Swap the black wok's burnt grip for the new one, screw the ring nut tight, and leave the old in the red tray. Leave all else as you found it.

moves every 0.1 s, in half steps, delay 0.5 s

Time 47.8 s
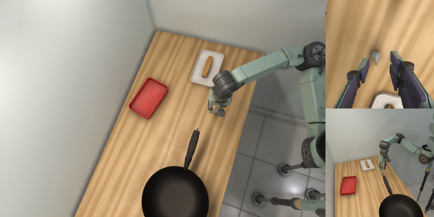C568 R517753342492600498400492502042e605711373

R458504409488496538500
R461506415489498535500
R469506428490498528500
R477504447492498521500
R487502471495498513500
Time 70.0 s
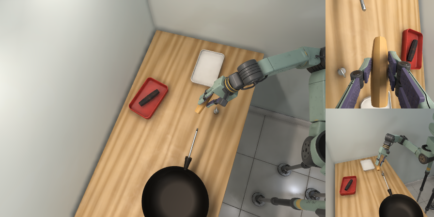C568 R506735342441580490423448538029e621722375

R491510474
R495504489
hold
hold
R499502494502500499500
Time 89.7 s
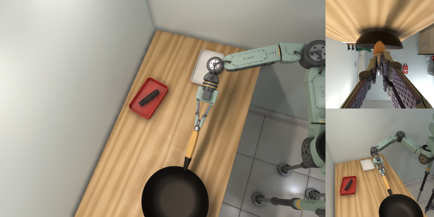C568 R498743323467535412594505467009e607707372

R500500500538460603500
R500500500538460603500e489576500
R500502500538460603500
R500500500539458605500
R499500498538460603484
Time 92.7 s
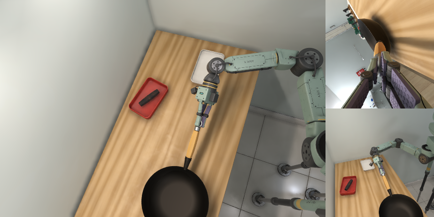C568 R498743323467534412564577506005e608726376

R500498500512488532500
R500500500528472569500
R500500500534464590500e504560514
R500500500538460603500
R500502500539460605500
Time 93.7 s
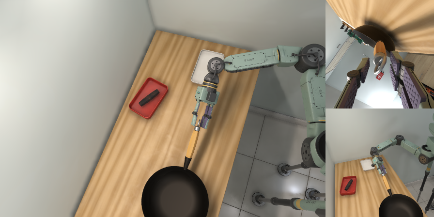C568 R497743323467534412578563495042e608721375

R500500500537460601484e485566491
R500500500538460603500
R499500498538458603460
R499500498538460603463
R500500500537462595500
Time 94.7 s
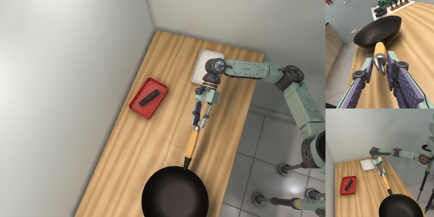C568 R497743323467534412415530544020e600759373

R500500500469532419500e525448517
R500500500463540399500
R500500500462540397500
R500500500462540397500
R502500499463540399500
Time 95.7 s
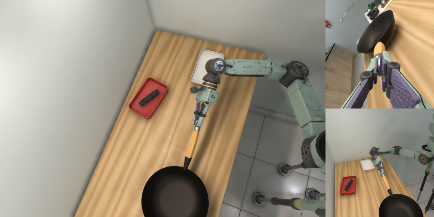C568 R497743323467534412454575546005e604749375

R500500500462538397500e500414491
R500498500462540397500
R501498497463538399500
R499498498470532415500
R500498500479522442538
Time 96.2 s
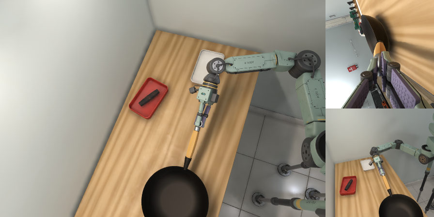C568 R497743323467534412548586515005e608730376

R500500500496506486500
R502500499514488531500
R500502500528472571500
R500500500535464592500
R500500500537460600500
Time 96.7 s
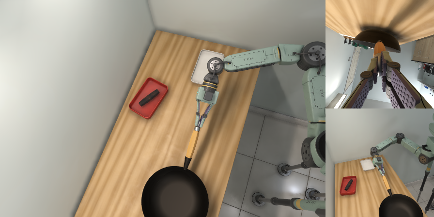C568 R497743323467534412594516471005e607711373

R500500500538460603500
R500500500538460603500e494576507
R500500500538460603500
R500500500537460601500
R500502500537460601500
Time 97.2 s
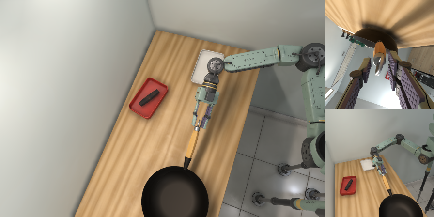C568 R497743323467535412587548486036e608718375

R500500500538460603500
R499500498539458605484
R499500498538460603500e478558490
R500500500538460603460
R500500500539460601462
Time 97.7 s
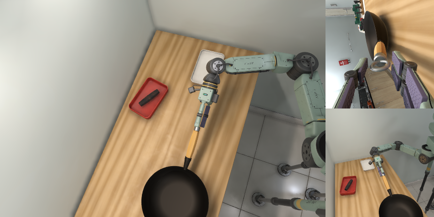C568 R498743323467534412512594532044e607738376

R500500500537462595500
R499500498523476562500
R500500500
R500500500502498504500
hold
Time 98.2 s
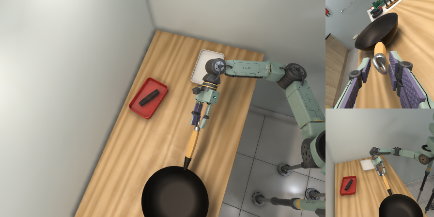C568 R498743323467534412425547546030e602755374

R500500500497502493500
R500500500484516459500
R500500500470530421500
R500500500463540400500
R500500500462540397500
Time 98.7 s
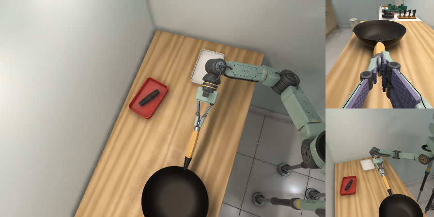C568 R497743323467534412406500535005e598763371

R500500500461540395500e526430515
R500498500461540395500
R502498499464540396500
R502498499463540394500
R502498499462540397500
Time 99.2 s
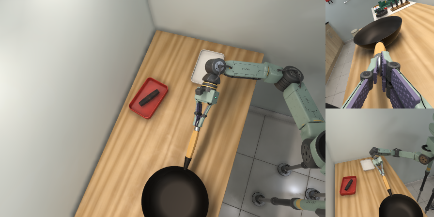C568 R497743323467534412424546546005e601756374

R500498500463540399500
R500498500462540397500
R500500500461540395500e505414491
R500500500461540395500
R500498500463540400500
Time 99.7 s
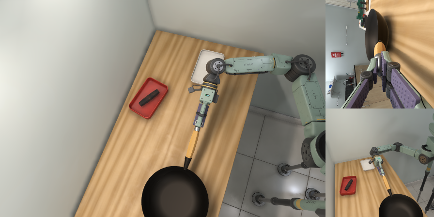C568 R497743323467534412512594532005e607738376

R500498500471532417500
R500498500479522442538
R500498500496504486500
R500498500514488531500
R500502500528472569500
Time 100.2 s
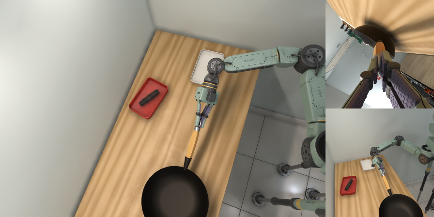C568 R497743323467534412587548486005e608718375

R500502500535464592500
R500500500537460601500
R500500500538460603500e502578510
R500500500538460603500
R500500500538460603500
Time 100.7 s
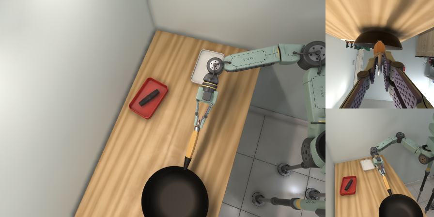C568 R497743322467534412594511469013e607711373

R500502500537460601500
R500502500537460601500
R500500500538460603500e486570493
R500500500537460601484
R500500500538458603500
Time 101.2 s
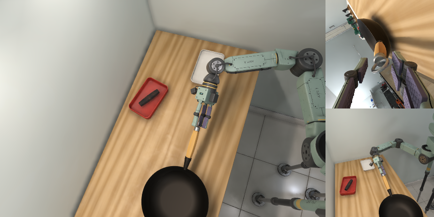C568 R497743322467535412548586516044e608731376

R499500498537460601460
R499500498538460603460
R502500499537462595500
R500500500524476561500
hold
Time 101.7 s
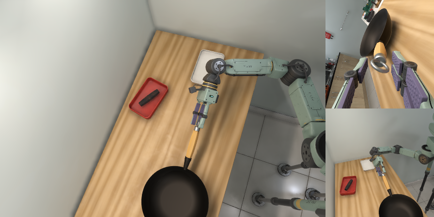C568 R497743323467534412454576547044e604750375

hold
R500500500500500500500
hold
hold
R500500500484516459500e513474510
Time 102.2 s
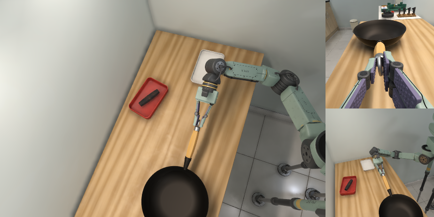C568 R497743323467535412407502536008e598764371

R500500500469532418500
R500500500462540397500
R500500500462540397500
R502500499461540395500
R502498499462540397500e521428513
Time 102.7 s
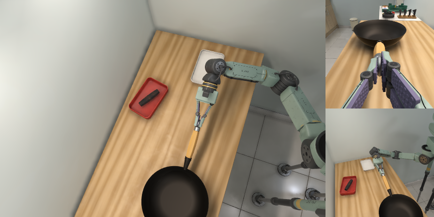C568 R497743323467535412406500535005e598764371

R502498499462540397500
R500498500461540395500
R500498500461540395500
R499498498463540399500
R499500498463540399500e509416496
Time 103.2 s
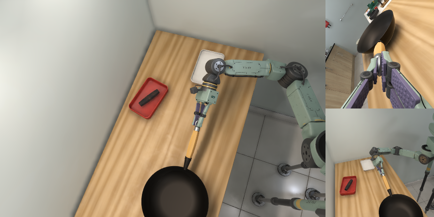C568 R497743323467534412446570547005e603750375

R500500500462540397500
R500498500462540397500
R500498500463538399500
R499498498470532415500
R502498499478524440538
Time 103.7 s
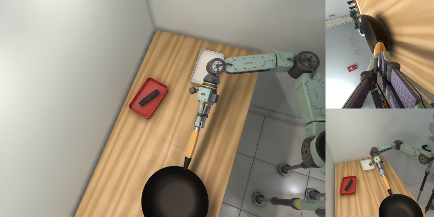C568 R497743322467534412548586515005e608732376

R502500499496506486500
R500500500514488531500
R500502500528472569500
R500502500535464592500
R500500500537460601500e501576513
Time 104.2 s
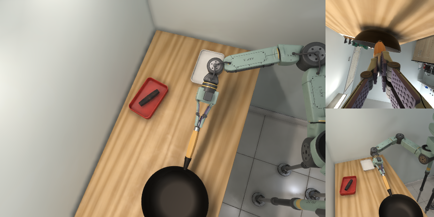C568 R497743322467534412594523474005e607712374

R500500500539458605500
R500500500539458605500
R500500500539460605500
R500500500537460601500
R500500500537460601500
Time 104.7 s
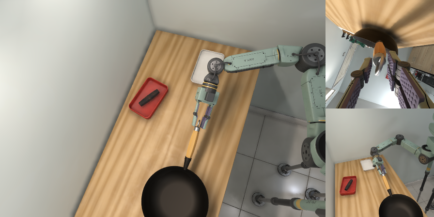C568 R497743322467534412587547486033e608719375

R500500500537460601500e482566493
R500500500538460603484
R499500498539460605500
R499500498538460603460
R500500500537460601460
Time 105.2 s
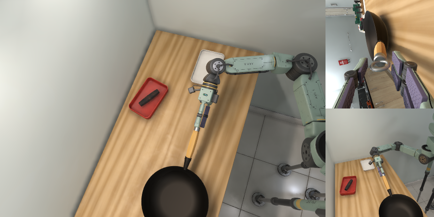C568 R497743322467534412511594533044e606740376

R500500500536462593500
R500500500524476561500
R500500500509490525500
R500500500
R500500500500500500500
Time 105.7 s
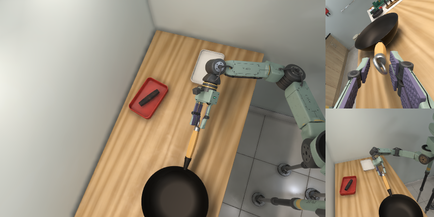C568 R497743322467534412425546547032e601757373

R500500500497502493500
R500500500484516459500e513474510
R500500500470530421500
R500500500463540400500
R500500500463540399500
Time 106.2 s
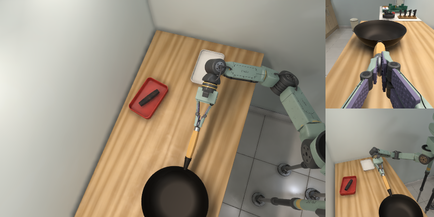C568 R497743322467534412406500535005e597764371

R500500500461540395500
R502500499462540397500e519426514
R502500499461540395500
R502498499462540397500
R500498500464538396500
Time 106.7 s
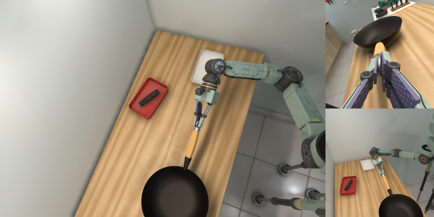C568 R497743322467534412424546546005e601757373

R500498500462538397500
R500498500462540397500
R502500499461540395500
R499498498462540397500
R499498498464538402500e494416485
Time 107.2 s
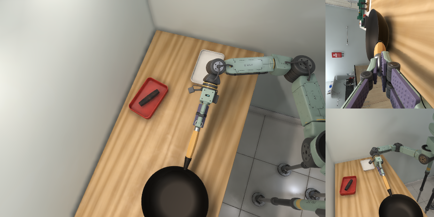C568 R497743322466534412511594532005e607740376

R500498500472530421500
R500500500480522443500
R500500500487516460500
R500498500489512470500
R502498499491510474500
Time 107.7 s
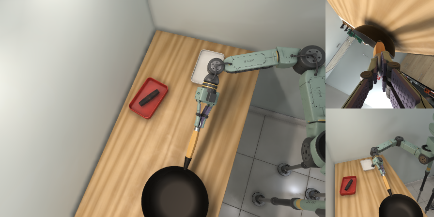C568 R497743322467534412587548486005e608720375

R502498499492510475500
R500500500491510474500
R500498500491508474500e497492497
R500500500493506479500
R500500500502498504500e500498500
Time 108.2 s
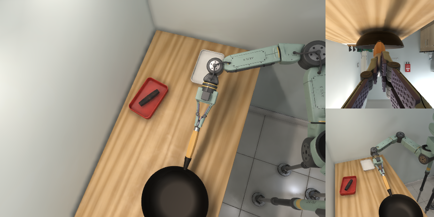C568 R497743322467534412593497464005e607709373

hold
R500498500503498507500
hold
hold
R500500500501498502512
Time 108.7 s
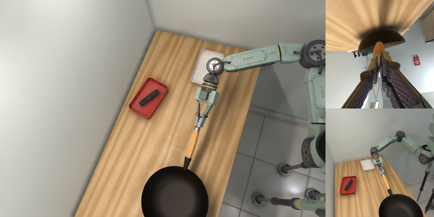C568 R497743322467534412588477458005e606706372

hold
hold
R500500500501500502500
hold
hold
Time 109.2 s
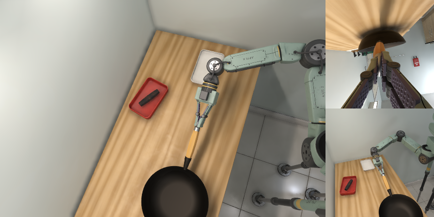C568 R497743322467534412589480459005e606705372

R502498506500500500540
R513488529500500500540
R522476556500500500540
R528462575500500500540
R530452579500500500540e523512503
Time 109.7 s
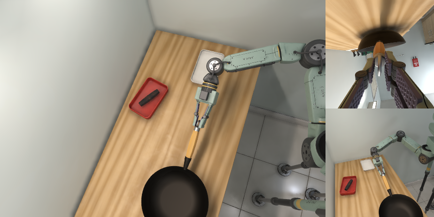C568 R497743322467534412589481459018e606706372

R529446577500500500540e519512503
R526450569500500500540
R519458555500500500540
R515468539500500500540
R508484518498498501540
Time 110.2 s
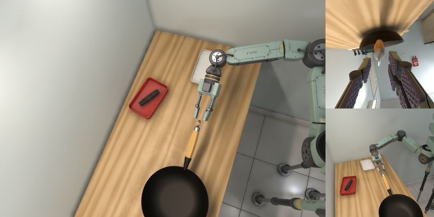C568 R501739332467534412589481459036e610705371

R502494506498498501539
hold
hold
hold
hold
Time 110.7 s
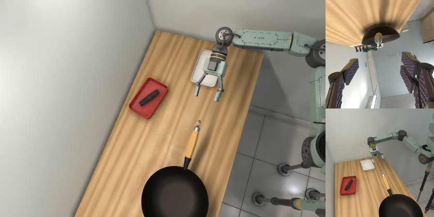C568 R507727348466535412589482458081e613705371

hold
hold
hold
hold
hold
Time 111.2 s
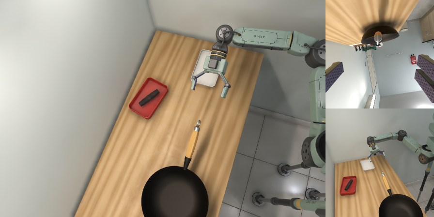C568 R507726349467534412589482459120e613705371

hold
hold
hold
hold
hold
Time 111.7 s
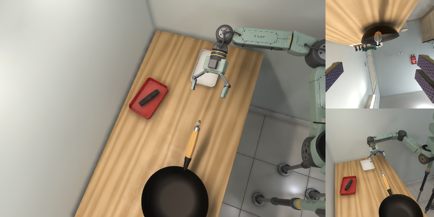C568 R507727348467534412589482459120e613705371

hold
hold
hold
hold
hold
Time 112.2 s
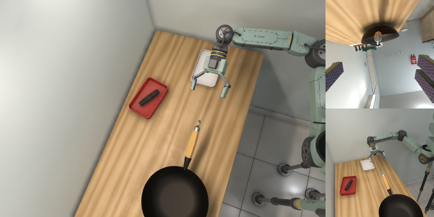C568 R507727348467534412589482459120e613705371

done
